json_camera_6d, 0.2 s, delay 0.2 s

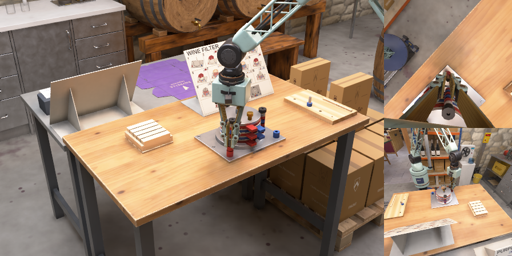R 141 45 1648, 2 87 48, -94 -15 31, 11. Camera 899, -2 -87 -48
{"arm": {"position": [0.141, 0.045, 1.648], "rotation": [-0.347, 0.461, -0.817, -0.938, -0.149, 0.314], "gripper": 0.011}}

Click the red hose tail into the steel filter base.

{"arm": {"position": [0.141, 0.058, 1.655], "rotation": [-0.347, 0.461, -0.817, -0.938, -0.151, 0.313], "gripper": 0.000}}
